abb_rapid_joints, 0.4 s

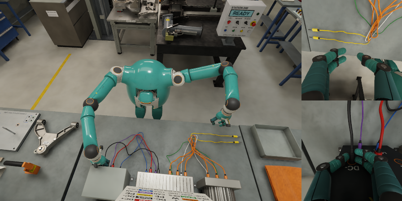R joints 98 43 -84 47 -81 82 111, 646 -241 954, 7 0 -100, -5 100 0, 11, tips 0 -14 145, 12 15 146, -12 14 146. L joints 50 117 -39 103 -65 87 -76, 340 511 1068, 0 -1 -100, 7 -100 1, 26, tips 0 22 145, 12 -22 147, -12 -21 146. Torso joints 472. Base. Camera 848 95 1972, -59 -5 -80, -8 100 0
T_ROB_R: MoveAbsJ [98.1,43.3,-83.7,47.1,-81.1,82.1,111.1], vmax, fine, tool0;
T_ROB_R: g_MoveTo 10.8;
T_ROB_R: Set_thumb [0.0,-13.7,144.8];
T_ROB_R: Set_index [11.5,14.7,146.0];
T_ROB_R: Set_middle [-11.5,13.8,146.3];
T_ROB_L: MoveAbsJ [50.1,117.0,-38.6,103.0,-65.3,87.0,-76.3], vmax, fine, tool0;
T_ROB_L: g_MoveTo 25.7;
T_ROB_L: Set_thumb [0.0,21.5,145.5];
T_ROB_L: Set_index [11.5,-21.6,146.6];
T_ROB_L: Set_middle [-11.5,-21.0,146.2];
Set_torso [472.2];
Set_base [0.0,0.0,0.0];

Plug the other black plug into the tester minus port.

T_ROB_R: MoveAbsJ [98.8,47.0,-83.6,53.9,-81.1,82.6,114.5], vmax, fine, tool0;
T_ROB_R: g_MoveTo 20.5;
T_ROB_R: Set_thumb [0.0,-18.9,145.3];
T_ROB_R: Set_index [11.5,20.1,146.1];
T_ROB_R: Set_middle [-11.5,19.2,146.5];
T_ROB_L: MoveAbsJ [44.3,119.4,-42.9,97.5,-62.5,80.8,-45.0], vmax, fine, tool0;
T_ROB_L: g_MoveTo 24.8;
T_ROB_L: Set_thumb [0.0,22.0,145.7];
T_ROB_L: Set_index [11.5,-20.7,146.6];
T_ROB_L: Set_middle [-11.5,-20.1,146.2];
